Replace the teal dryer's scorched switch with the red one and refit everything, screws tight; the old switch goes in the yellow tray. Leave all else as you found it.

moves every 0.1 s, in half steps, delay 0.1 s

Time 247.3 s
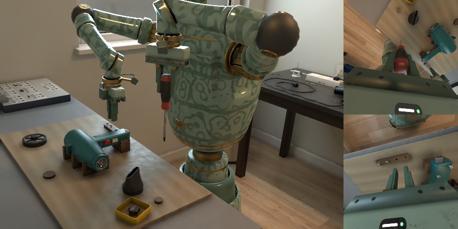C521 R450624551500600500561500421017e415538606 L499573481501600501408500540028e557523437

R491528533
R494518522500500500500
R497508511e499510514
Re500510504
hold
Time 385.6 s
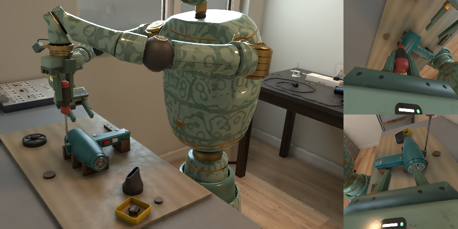C521 R429614528555543428421500439056e421570633 L424586496500600499570501572028e493544479

L499502503502622499500
L499502503503622498500
L501502502503622498500
L501502502503622498500e497514504
L501502502503624498500e498506501
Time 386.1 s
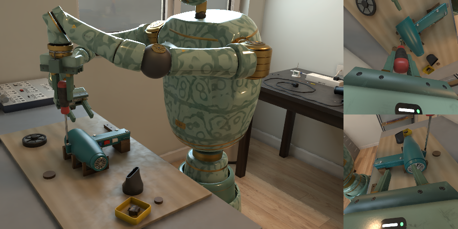C521 R428614528555543428421500439056e421570633 L423586496500600499595500468028e491550481

L500502504501622497500e499502503
L500502504501622497500e499500503
L501502502503620496500
L501502502503620496500e500504504
L502502503501622497500e500498500
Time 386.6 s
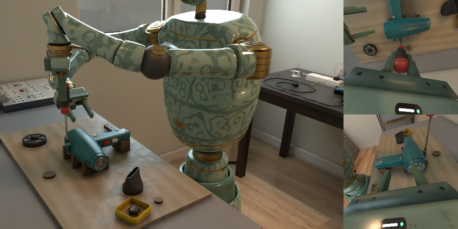C521 R428614528555543428421500439056e421570633 L423586496499600499513499401028e491551482

L504502503501622497500
L501502502501620497500
L501502502501620497500
L502502503501616497500
L503502501501582497500e495524519
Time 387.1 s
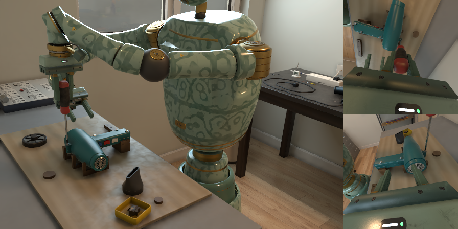C521 R429614528555543428421500439056e421570633 L423586497500600499416499446028e490553483

L503502501502546499500e494528522
L501492502502520499500
L501484502
L503484501
L502492499
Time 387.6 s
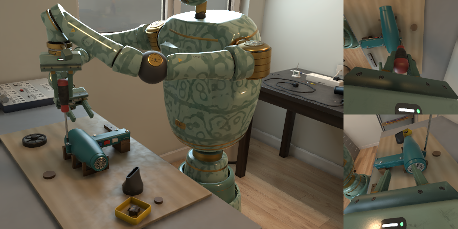C521 R428614528555543428421500439056e421570633 L423584497500600500403500474028e489556487

hold
hold
hold
L502498499498454501500e505480481
L500498496498406501500
L502498495501388502500
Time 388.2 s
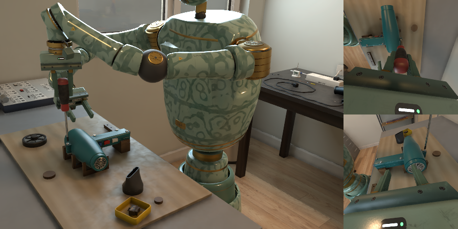C521 R428614528555543428421500439056e421570633 L423583497500600499408500461028e490554486

L501498497501388502500
L502498499501388502500
L502498499501390502500
L502500499501388502500
L502500499500388500500
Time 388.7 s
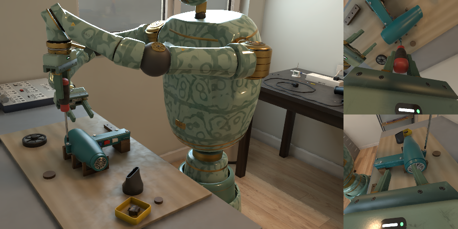C521 R428614528555543428421500439056e421570633 L423584496500600500488500401028e491549482

L503498498500390500500e506476490
L504498500499390503500
L504498500501390502500
L503498501500388500500
L501498502500388500500
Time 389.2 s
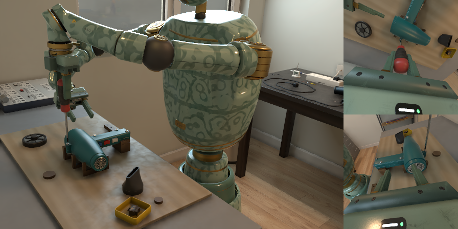C521 R429614528555543428421500439056e421570633 L423584496500600500580500439028e493544479

L502500503501388502500
L503498501501388502500
L504498500501390502500
L503498501500390500500
L501498502500388500500
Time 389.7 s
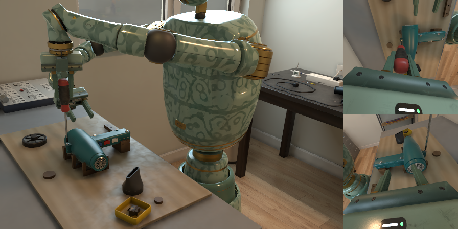C521 R428614528555543428421500439056e421570633 L424584496500600500592500539028e494539478

L501498502501388502500
L501498502501390502500
L501498502503388501500
L501498502501390502500e501492502
L501498502501390502500e499502498
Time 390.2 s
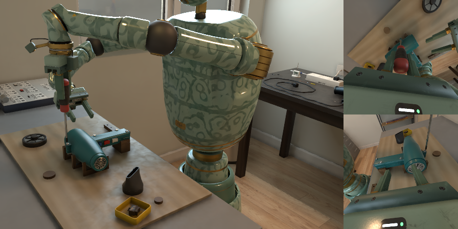C521 R429614528555543428421500439056e421570633 L424584496500600500512500599028e494534480

L501498502501388502500
L500500500501388502500e498500501
L501500502500390500500e499502503
L500500500502388499500e499506503
L500498500501388502500
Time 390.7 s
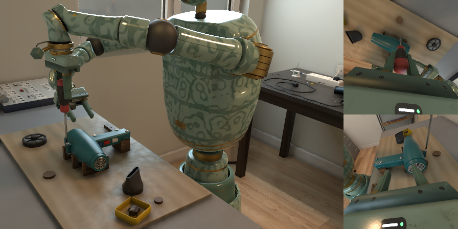C521 R429614528555543428421500439056e421570633 L424585496500600500420500561028e494534480

L500498500501388502500
L500500500501394502500
L500506500500426500500
L502512499500462500500
L502508499500484500500
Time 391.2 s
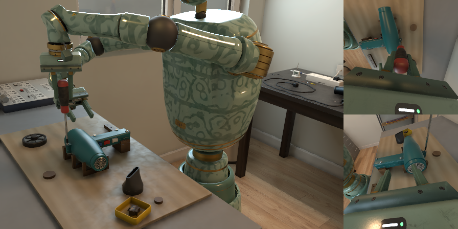C521 R428614528555543428421500439056e421570633 L423585496500600500404500472028e494532481

hold
hold
L501504502497552499500
L501506502497602499500
L502506499499620498500
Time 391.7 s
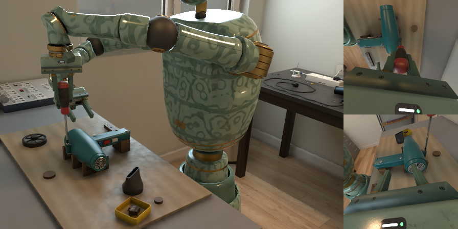C521 R429614529555543428421500439056e421570633 L423586496500600500402500479028e494532481

L502506499500622500500
L502506499500622500500
L502506499499622498500
L499506498499622498500
L499506498500622500500
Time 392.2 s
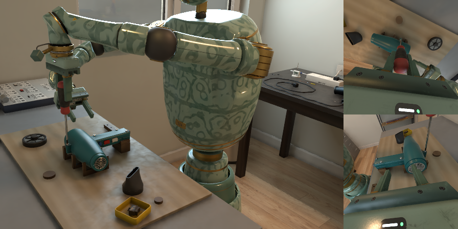C521 R429614528555543428421500439056e421570633 L424586496500600499437500578028e494539479

L502506499500622500500
L500506500500622500500
L499506498502620499500
L499506498502622499500
L498506501502622499500
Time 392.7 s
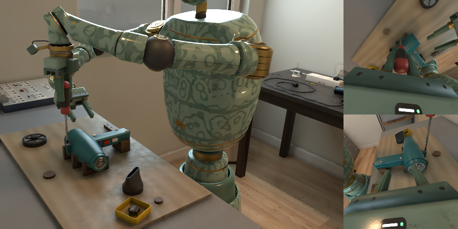C521 R429614528555543428421500439056e421570633 L424586496500600499542501591028e493545479

L498504501500622500500
L498504501502622499500
L498504501502622499500
L498506501502622499500e497518504
L499504503502622499500
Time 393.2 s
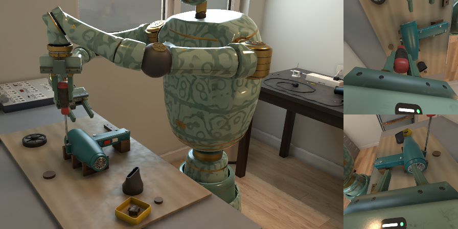C521 R429614528555543428421500439056e421570633 L423586496500600499600500501028e491550481

L501504502502622499500e499508498
L501504502502622499500e500500496
L500504500502622499500
L499506503501624497500e497500504
L499504503501622497500
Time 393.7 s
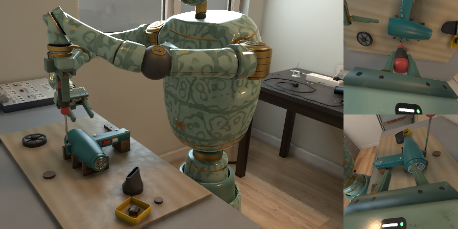C521 R429614528555543428421500439056e421570633 L423586496499600499545500411028e491552481

L501504502501622497500e499504503
L501506502501622497500
L501506502501622497500
L501506502501622497500
L503506501501616497500
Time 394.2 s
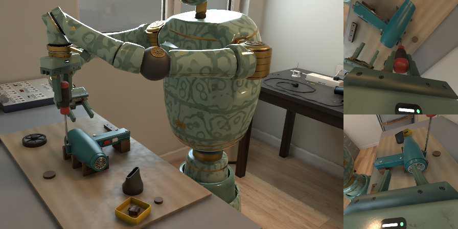C521 R429614528555543428421500439056e421570633 L423586496500600499439499421028e491553483

L503506501502584499500e494528515
L503504501500548500500
L500494500500522500500
L500486500
L500486500
